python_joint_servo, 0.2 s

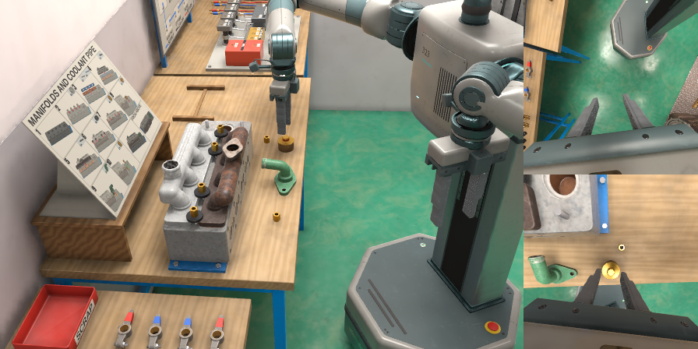R joints 96 66 -103 137 -94 83 106, 417 -317 84, 0 0 -100, -59 -81 0, 46. L joints 140 79 -110 134 -63 105 -34, 354 403 289, 0 0 -100, -100 2 0, 58. Torso joints 616. Base. Camera 912 1019 970, -24 -76 -60, -94 33 -4
right.servo_j([1.682, 1.160, -1.802, 2.386, -1.638, 1.451, 1.855])
right.gripper.move(0.046)
left.servo_j([2.440, 1.385, -1.912, 2.336, -1.100, 1.828, -0.601])
left.gripper.move(0.058)
torso.move(0.616)
base.move(0.000, 0.000, 0.000)

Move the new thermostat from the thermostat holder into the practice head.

right.servo_j([1.642, 1.154, -1.820, 2.388, -1.689, 1.425, 1.869])
